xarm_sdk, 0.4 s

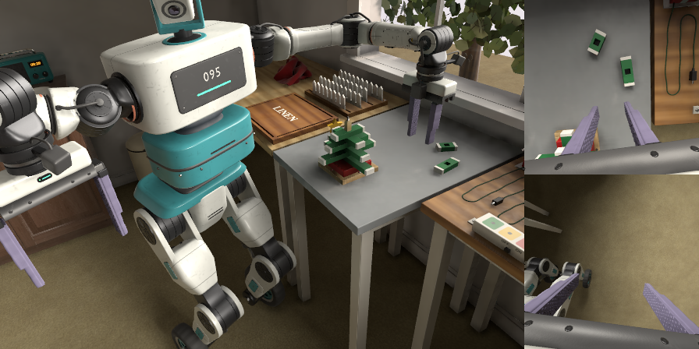R 289 -418 252, 0 0 -100, 0 -100 0, 128. L 452 444 112, -1 -1 -100, 96 -27 -1, 51. Base. Camera 831 -490 653, -63 55 -55, 71 70 -11
right.set_servo_cartesian([288.6, -418.1, 252.3, -180.0, -0.1, 0.0])
right.set_gripper_position(850)
left.set_servo_cartesian([451.9, 443.9, 111.5, -179.6, 0.8, 74.3])
left.set_gripper_position(336)
base.move(0.0, 0.0, 0.0)

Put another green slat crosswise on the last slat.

right.set_servo_cartesian([288.8, -418.1, 252.2, -180.0, 0.0, 0.0])
left.set_servo_cartesian([514.5, 488.4, 56.8, -180.1, -0.1, 75.7])
base.move(0.2, -0.1, 0.0)
